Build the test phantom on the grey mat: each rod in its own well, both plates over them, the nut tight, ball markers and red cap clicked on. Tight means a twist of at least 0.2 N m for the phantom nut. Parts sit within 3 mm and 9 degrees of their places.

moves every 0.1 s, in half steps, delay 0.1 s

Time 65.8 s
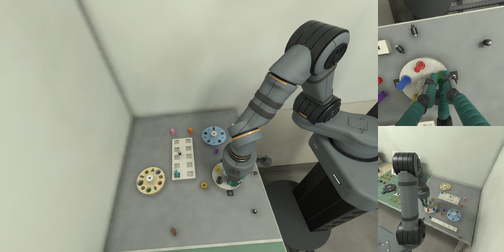C548 R529669324500600500560500420014e563550342

hold
hold
R500500500500500500510
R500500500500500500509
hold
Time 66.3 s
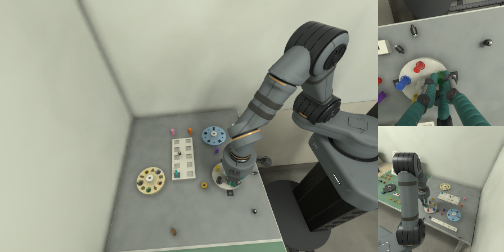C548 R529669324500600500560500420019e563550342

hold
R500490500
R500472500
R489462491499500502525
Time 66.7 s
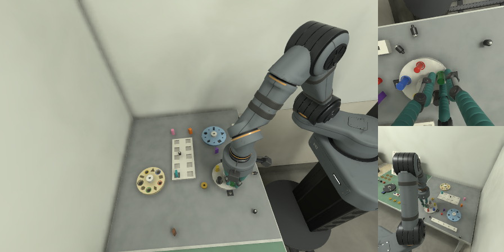C548 R529668324500600500560500420023e564549343

R472462475
R448470463501502504500
R421478456502502508500
R404486463500502508500
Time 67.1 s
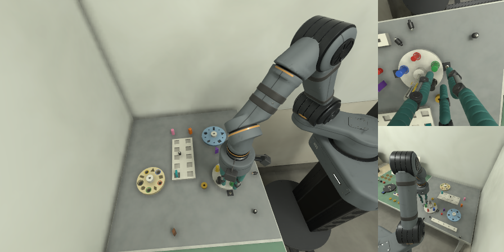C548 R521660318497600500559502419041e562549339

R396490480498502509500
R393494496499500511500
R392496509499500511500
R393498519499502511500
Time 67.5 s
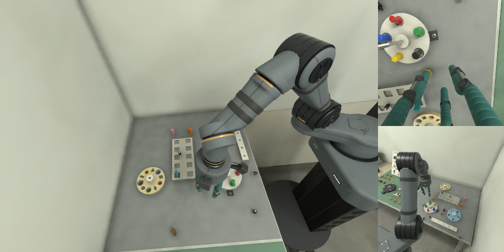C548 R499658314492600499558504419048e551556335

R394498529500502513500
R397500534501500512500
R397502540501500510500
R400506544499502511500
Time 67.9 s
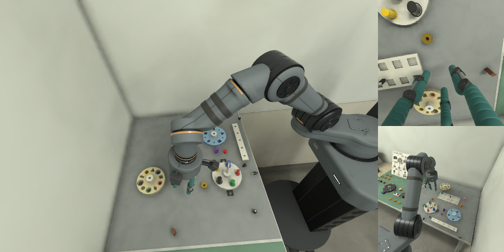C548 R477658320485599500557508419048e539565336

R399508546500502513500
R403510545500500513500
R408516541499500511500
R424524533501502510500
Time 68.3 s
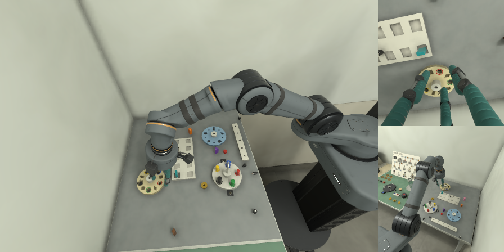C548 R456660329479598499556511418048e528580339

R449530519
R473522508500500506500
R488510503
R496502501
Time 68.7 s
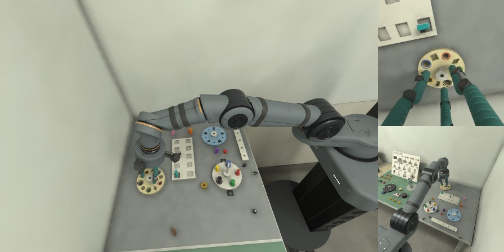C548 R447665332476597499555513418048e524588339

hold
R499500498
hold
R500502500
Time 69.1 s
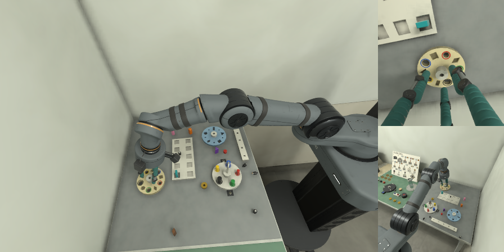C548 R447665332475597499555513417048e524587339

R498514499
R493528496
R493530496
R493524498
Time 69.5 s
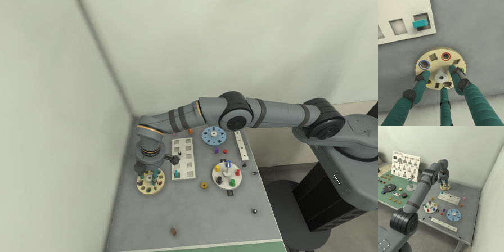C548 R446669332475597499555513418048e523591339

hold
hold
hold
R500502500500500500474
hold
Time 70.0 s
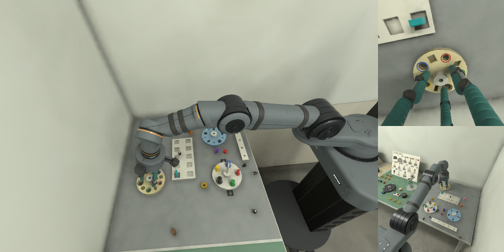C548 R446671332475597499555513418048e522592339

hold
hold
hold
hold
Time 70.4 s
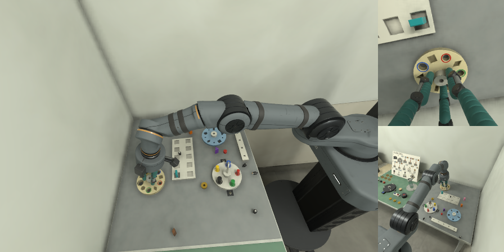C548 R446671332475597499555513417030e522592339

R500496500
R500484500
R499468498
R507464494
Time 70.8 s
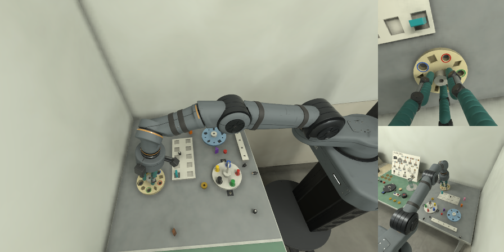C548 R446669332475597499555513418030e523591339

R518470484
R537480464
R556488448e538438489
R569494438
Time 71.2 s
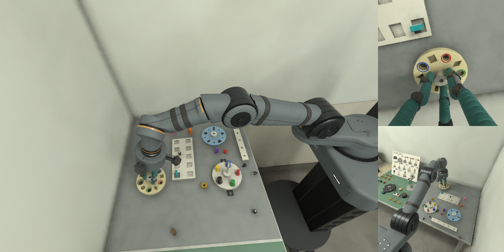C548 R451664326475597499555513417030e528580337

R576498440
R577502448499500496500
R572508462
R555516480
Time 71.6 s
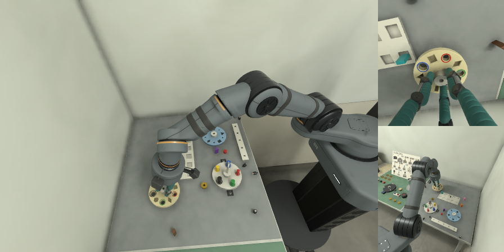C548 R467664315475597499555514417030e538569333

R535518492
R514512498
R504504499
hold
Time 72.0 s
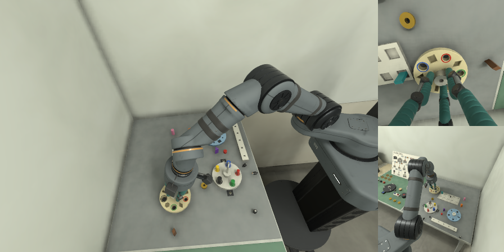C548 R473667313476597499555513417030e540568333

hold
R500504500
R500510500
R500514500
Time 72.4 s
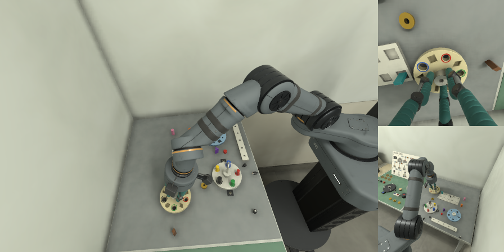C548 R473668313476597499555513417030e540568333

R500514500501500502500
R500512500
R502510499
R501506502498500501500
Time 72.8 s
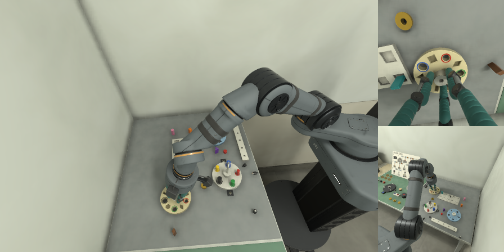C548 R473671313475597499555514417030e539570333

hold
hold
hold
R500502500500500500510
R500502500500500500508
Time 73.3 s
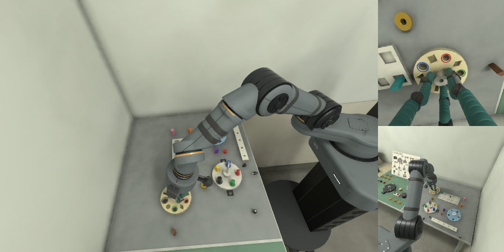C548 R473671313475597499555513417030e539570333

hold
hold
R502494499
R506482498
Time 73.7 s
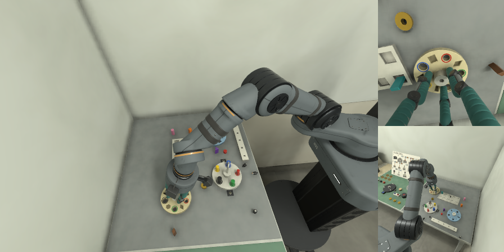C548 R474671313475597499555513417038e539569333

R506476500500500494510
R505476503502500485500
R498484501502500477500
R491488498502500472500
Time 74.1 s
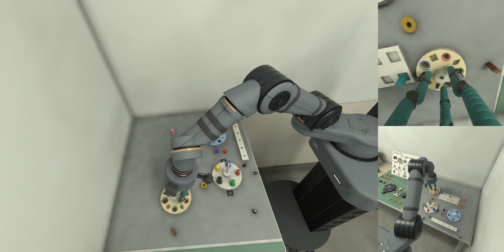C548 R475666313482598499556509417047e537570332

R489492499501500475500
R492500500500500479500
R496504501500500487500
hold
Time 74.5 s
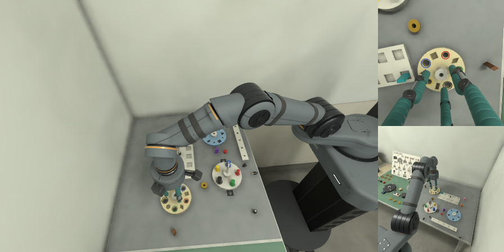C548 R473665313499600499557500418048e529580329

hold
hold
R500516500
R499532498
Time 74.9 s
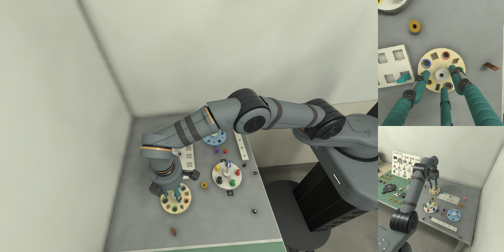C548 R473665313500600500557500418048e528580328

R501534498
R500524500
hold
R500504500
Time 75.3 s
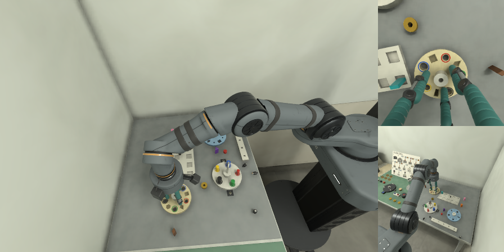C548 R473672313500600500557500418048e528582328

hold
R500500500500500500474
hold
hold
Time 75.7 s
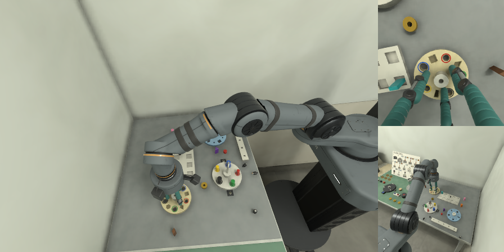C548 R473672313500600500557500418047e528582328

hold
hold
hold
hold
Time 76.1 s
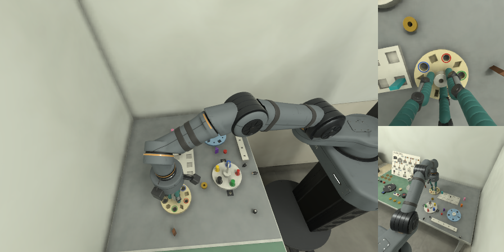C548 R473672313500600500557500418028e528582328

hold
R500496500500500500490
R502478499500498500500
R507456502500494500500
R526434509500488500500
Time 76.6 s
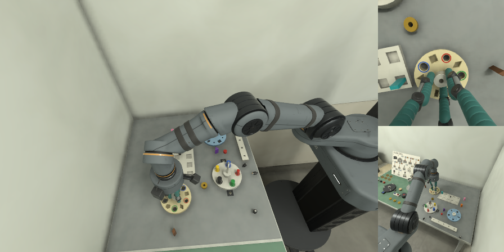C548 R473669313500600500558500418028e529580329

R545420518500486500500
R561420524500484500500
R570428527501484498500
R579438529501482496500
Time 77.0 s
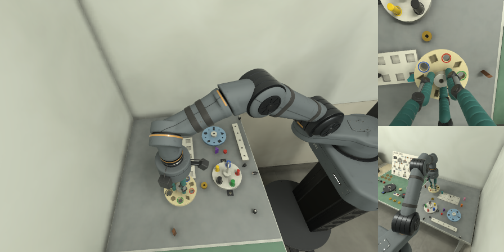C548 R483653317498600500566501425028e541563334

R584446532501482496500
R587452535501484498500
R590456536499484498500
R594462535499484496500
